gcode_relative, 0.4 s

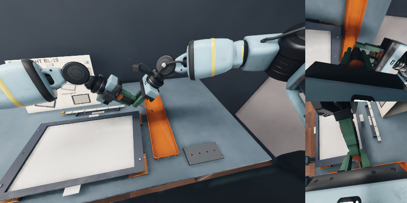R 518 5 164, 0 65 -76, 100 0 1, 26. L 518 25 177, 0 -73 -69, 1 -69 73, 29. Base. Head -10 45. Camera 182 -14 491, 70 -13 -70, -18 -98 0

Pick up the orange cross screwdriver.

T1 G91 G1 X0.0 Y0.0 Z0.0 A0.0 B0.0 C0.0 S62.5
T2 G91 G1 X0.0 Y0.0 Z0.0 A0.0 B0.0 C0.0 S0.0
